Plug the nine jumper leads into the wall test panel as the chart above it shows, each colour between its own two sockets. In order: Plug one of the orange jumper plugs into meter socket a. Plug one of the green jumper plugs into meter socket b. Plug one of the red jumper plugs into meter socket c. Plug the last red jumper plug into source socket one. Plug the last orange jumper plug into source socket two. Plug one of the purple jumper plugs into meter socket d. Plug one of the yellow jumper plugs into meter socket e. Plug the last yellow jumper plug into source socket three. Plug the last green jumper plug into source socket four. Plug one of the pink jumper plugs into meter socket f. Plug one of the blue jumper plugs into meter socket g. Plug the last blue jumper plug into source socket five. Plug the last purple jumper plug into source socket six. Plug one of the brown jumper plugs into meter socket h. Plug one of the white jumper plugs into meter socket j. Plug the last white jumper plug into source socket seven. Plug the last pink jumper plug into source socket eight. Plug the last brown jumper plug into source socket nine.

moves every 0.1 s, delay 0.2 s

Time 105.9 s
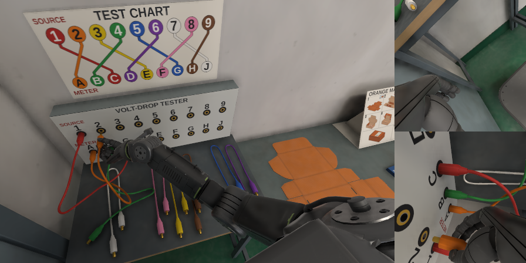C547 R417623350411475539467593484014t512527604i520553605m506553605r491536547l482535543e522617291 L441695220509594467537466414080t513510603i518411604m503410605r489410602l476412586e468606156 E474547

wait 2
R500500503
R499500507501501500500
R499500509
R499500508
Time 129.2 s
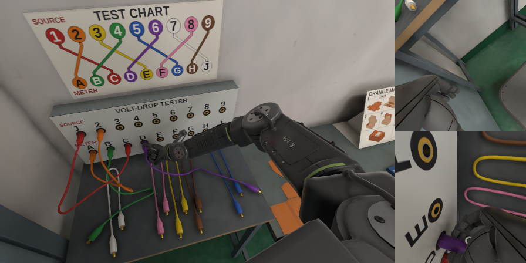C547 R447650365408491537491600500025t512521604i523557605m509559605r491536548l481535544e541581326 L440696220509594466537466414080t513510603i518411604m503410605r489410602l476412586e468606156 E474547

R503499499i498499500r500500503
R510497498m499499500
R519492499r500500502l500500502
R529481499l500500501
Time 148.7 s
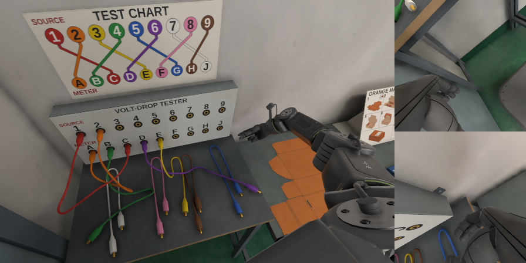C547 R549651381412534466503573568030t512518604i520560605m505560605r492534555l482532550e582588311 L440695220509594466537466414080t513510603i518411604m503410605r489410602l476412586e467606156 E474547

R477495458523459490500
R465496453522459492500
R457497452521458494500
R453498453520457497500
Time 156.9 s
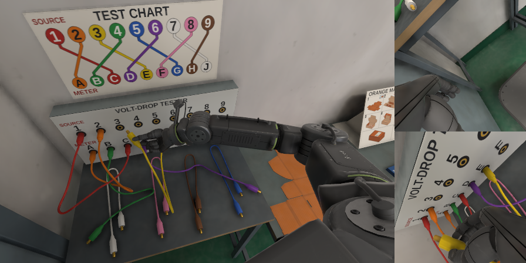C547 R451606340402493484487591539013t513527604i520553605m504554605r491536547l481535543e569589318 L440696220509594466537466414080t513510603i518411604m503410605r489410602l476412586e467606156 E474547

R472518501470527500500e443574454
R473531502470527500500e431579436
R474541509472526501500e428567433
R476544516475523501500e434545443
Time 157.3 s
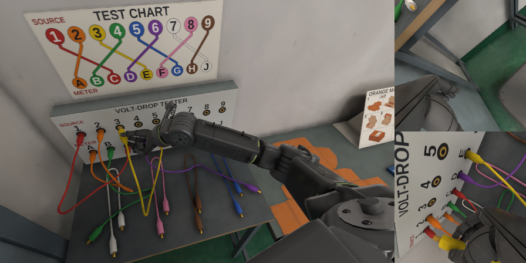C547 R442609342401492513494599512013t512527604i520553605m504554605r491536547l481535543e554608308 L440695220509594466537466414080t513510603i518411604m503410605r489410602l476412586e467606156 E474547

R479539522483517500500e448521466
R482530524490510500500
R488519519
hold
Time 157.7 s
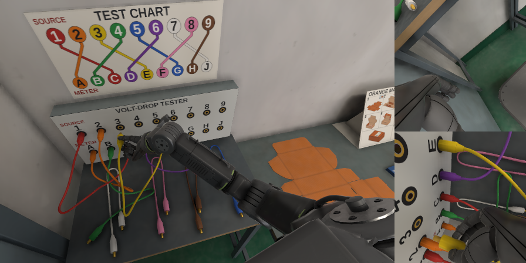C547 R435621349406497534494599492013t513527604i520553605m504554605r491536547l481535543e537618295 L441696220509594467537466414080t513510603i518411604m503410605r489410602l476412586e468606157 E474547

hold
Rt502524489m500487494
hold
hold
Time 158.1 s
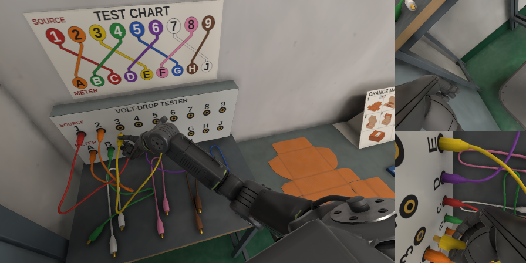C547 R434624352407497536493599491013t512527604i520552605m504554605r491536547l481535543e534618295 L441696220509594466537466414080t513510603i518411604m503410605r489410602l476412586e468606156 E474547

hold
R500500503501498502500
R499500506501496505500
R499501508502495507500
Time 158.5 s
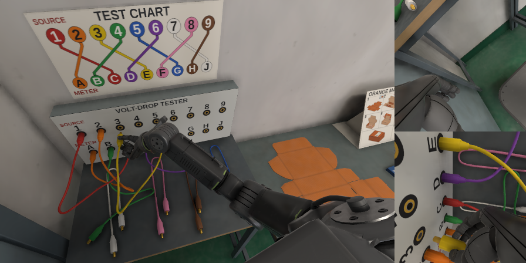C547 R434624352406497535493599491013t512527604i520552605m505554605r491536547l481535543e534618295 L441696220509594467537466414080t513510603i518411604m503410605r489410602l476412586e468606156 E474547

R500501508502495507500
hold
hold
hold
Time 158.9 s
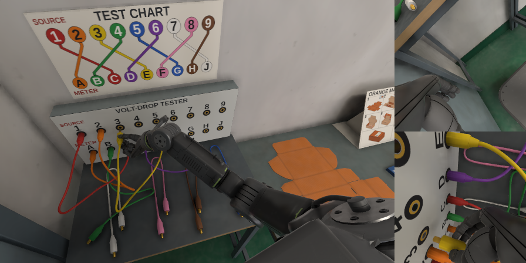C547 R433624354405490530487599492013t512527604i520552605m505554605r491536547l481535543e535617296 L441696220509594467537466414080t513510603i518411604m503410605r489410602l476412586e468606156 E474547

hold
R500499499
hold
R500499500t504524490i498488495
R499499503500501500500
R498499506
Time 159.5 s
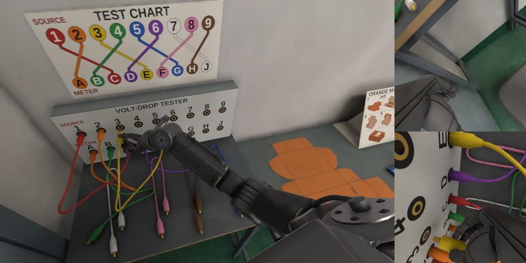C547 R433624354405489530486599492013t512527604i520552605m505554605r491536547l481535543e535617297 L441696220509594467537466414080t513510603i518411604m503410605r489410602l476412586e468606156 E474547

R498499507
R498499507500501500500
R499499507
R499499506
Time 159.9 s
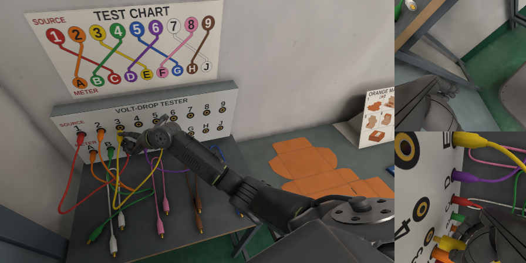C547 R432624357405489531486599492013t512527604i520552605m505554605r491536547l481535543e533616298 L441696220509594467537466414080t513510603i518411604m503410605r489410602l476412586e468606156 E474547

R499499506
R498499506
hold
R500499503
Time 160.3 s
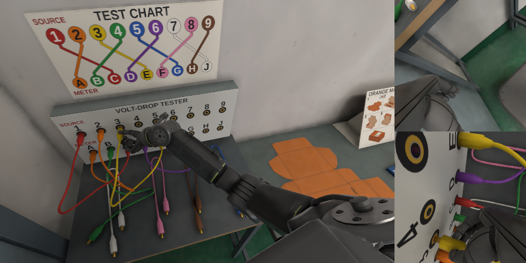C547 R432624359406489531486599493013t512527604i520552605m505554605r491536547l481535543e532615299 L441696220509594467537466414080t513510603i518411604m503410605r489410602l476412586e468606156 E474547

hold
hold
hold
R499500505t506528487i498486495m500484492
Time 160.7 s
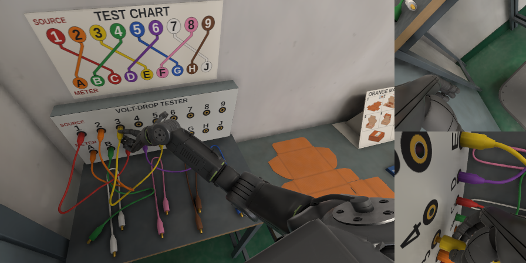C547 R431624360406489531486599493013t511527604i519552605m505554605r491536547l481535543e532615299 L440696220509594467537466414080t513510603i518411604m503410605r489410602l476412586e468606157 E474547

R498500509t507535481i498482493m500481490
R497500512t507536480i498482492
R497499514m500480489
R497500514i496484493
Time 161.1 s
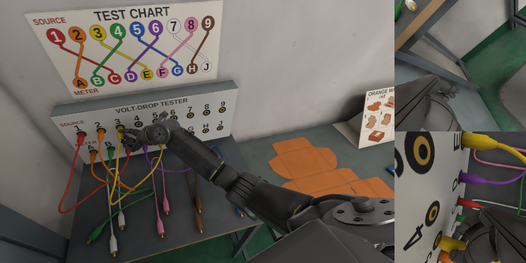C547 R431624361406489531486599493012t510527604i521550604m499552604r491536547l481535543e531614300 L440696220509594467537466414080t513510603i518411604m503410605r489410602l476412586e467606157 E474547

R496499515t511536479
R495498516t509536480m498482491
R495498516t509535481i496486494m497483492
Rt510534482
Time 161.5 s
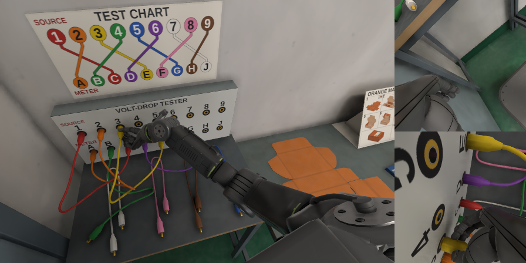C547 R430624364405490531487599492011t507528603i521550604m505553605r491536547l481535543e529613303 L440696221509594467537466414080t513510603i518411604m503410605r489410602l476412586e467606158 E474547

R496498509
R497498505
R499499500
R500499496
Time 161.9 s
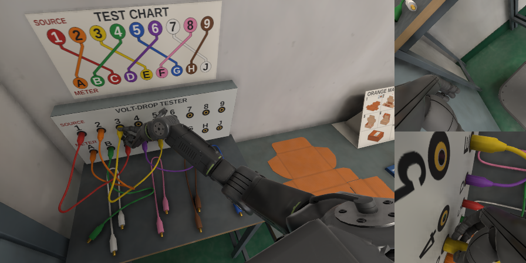C547 R430624365405490531487599492011t505528603i521550604m504554605r491536547l481535543e528612303 L440696221509594467537466414080t513510603i518411604m503410605r489410602l476412586e467606158 E474547

R501499493t511532483i496486494
R501499493
R500499494500500500500
hold
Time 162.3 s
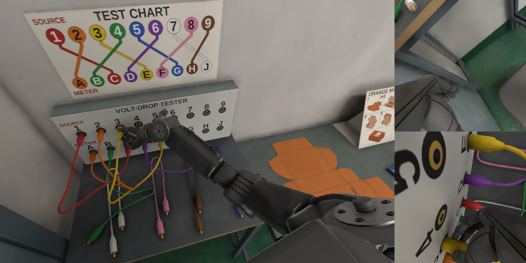C547 R431624362406489531486599492012t507528603i520550604m505554605r491536547l481535543e530614300 L441696220509594466537466414080t513510603i518411604m503410605r489410602l476412586e468606156 E474547

hold
Rt508532484m499483492
hold
Rt506525489i498489496m499487494
Rt502509497i499496499m500495498
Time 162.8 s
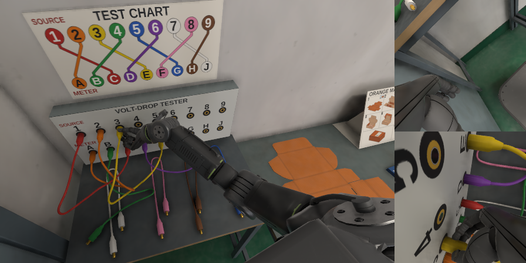C547 R431624362406490532487599492012t507528603i520550604m505554605r491536547l481535543e530614299 L441696219509594466537466414080t513510603i518411604m503410605r489410602l476412586e468606156 E474547

Rt500499500i500501500m501500500
Rt500499500i500501500m501501500
Rt500499500i500502500m500502500
Rt500499500i500502500m500502500
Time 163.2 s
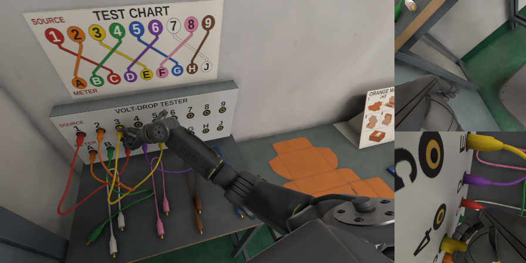C547 R431624361406490532487599492015t508526604i520552605m505555606r491536547l481535543e530614299 L441696219509594466537466414080t513510603i518411604m503410605r489410602l476412586e468606156 E474547

Rt500493500i500505500m500505500r500499501l500499501
Rt503492500i499508500m500505499r501498503l500500502
R501500500t504494500m500503499r500499505l500499503
Ri500503501l501498505
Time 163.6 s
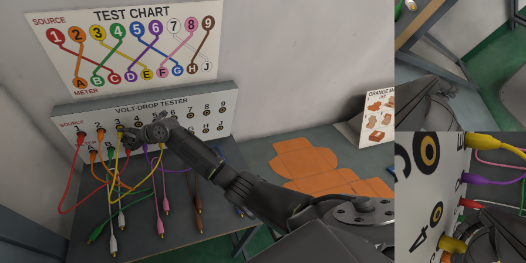C547 R431624361406490531487599492023t508522604i520556605m505559606r491535547l481535543e530614300 L441696220509594467537466414080t513510603i518411604m503410605r489410602l476412586e468606156 E474547

R503499499t502500500i500499500m500499500r500500502
R509497499r500500502l500500502
R516493498t501501501i500499500l500500501e516502502
R523480498501499500500r500500502l500500501
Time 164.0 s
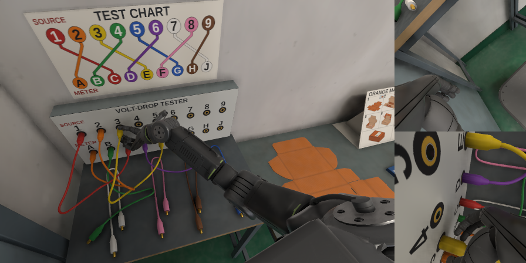C547 R431624361406490531487599492030t512518604i520561605m505560605r491534552l482533548e531614300 L441696220509594467537466414080t513510603i518411604m503410605r489410602l476412586e468606156 E474547

R525463498504497500500l501499502
R523444499512490499500r500500502
R517428499522483498500
R511419495529477496500
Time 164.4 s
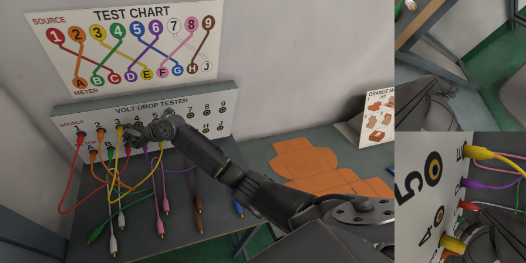C547 R438618361405490530487599494030t512519605i520560605m505563606r492534554l482533550e538614302 L441696220509594466537466414080t513510603i518411604m503410605r489410602l476412586e468606156 E474547

R506417490533475496500
R503424478535473496500e511468531
R500437465536473496500
R499458448537473496500
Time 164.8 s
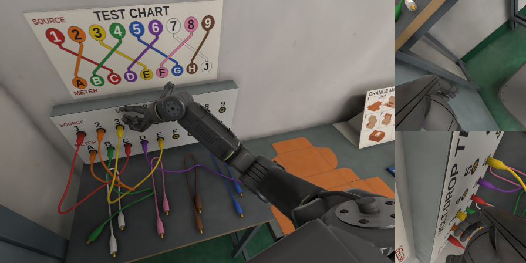C547 R441594359401488505490598520029t512519605i520560605m505560605r492534555l482532550e541605312 L440696220509594466537466414080t513510603i518411604m503410605r489410602l476412586e467606156 E474547

R497477434538473496500
R495496424537474496500
R494510419535475497500
R492522417534475497500
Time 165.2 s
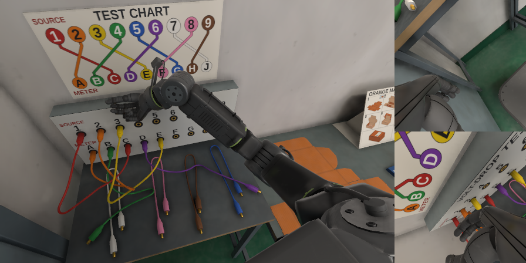C547 R440581343403497474484584552029t512519605i520560605m505560605r492534555l482532550e545602314 L440696220509594466537466414080t513510603i518411604m503410605r489410602l476412586e468606156 E474547

R491531418534475496500
R489537420535475496500
R488542423535475496500e499511490
R486547427536474496500e495510491
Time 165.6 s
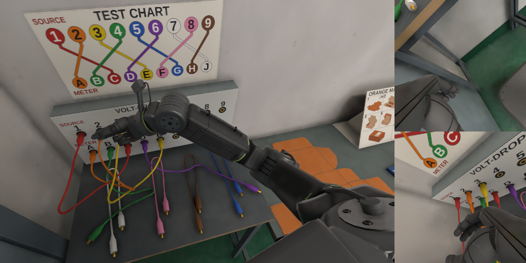C547 R438588318413515453471561573029t512519605i520560605m505560605r492534555l482532550e548606311 L440696220509594466537466414080t513510603i518411604m503410605r489410602l476412586e467606156 E474547

R484552431537474495500e489508492
R481557436538473495500
R480561442538473494500
R479563452537473494500
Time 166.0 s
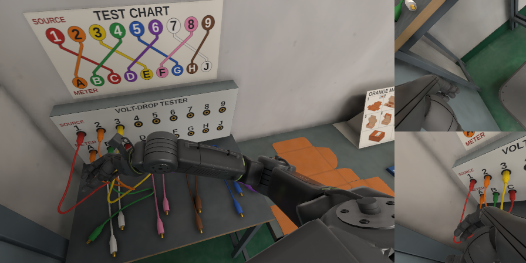C547 R434604296429540442452532582029t512519605i520560605m505560605r492534555l482532550e545609308 L440695220509594467537466414080t513510603i518411604m503410605r489410602l476412586e468606156 E474547

R479564463537473494500
R480565479537472494500e473491506
R481565494536472494500e472485511
R482565512533475495500e473481514
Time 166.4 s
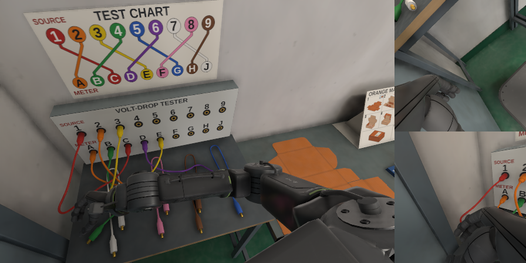C547 R428624281448566446431505572029t512519605i520560605m505560605r492534555l482532550e538610306 L441696220509594467537466414080t513510603i518411604m503410605r489410602l476412586e468606157 E474547

R483564528527479496500
R485559541518486497500
R488553548
R491542548
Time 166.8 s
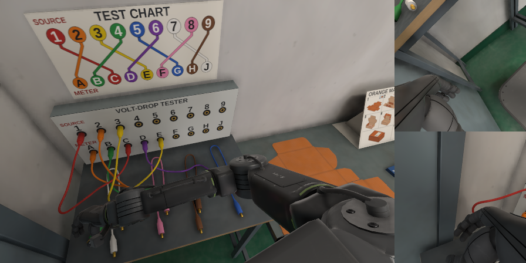C547 R422645284465585460414488549029t512519605i520560605m505560605r492534555l482532550e530605310 L441696220509594467537466414080t513510603i518411604m503410605r489410602l476412586e468606157 E474547

R494532542502500500500
R497519530
hold
R500502508
